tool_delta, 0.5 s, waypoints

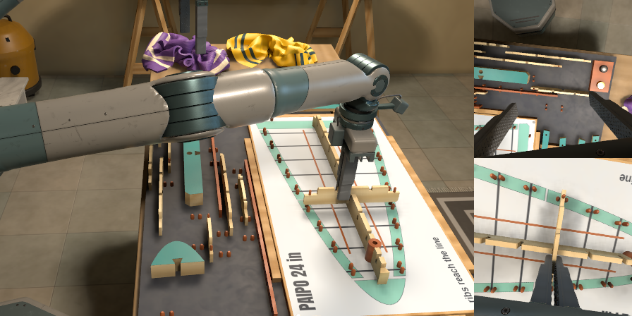R 245 674 885, 0 100 0, 10 0 -100, 5. L -89 514 1283, 0 100 0, -34 0 94, 128. Base. Camera 1620, 2 56 83, 100 -4 0

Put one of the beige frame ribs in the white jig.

R499501514500499500515 L500499500
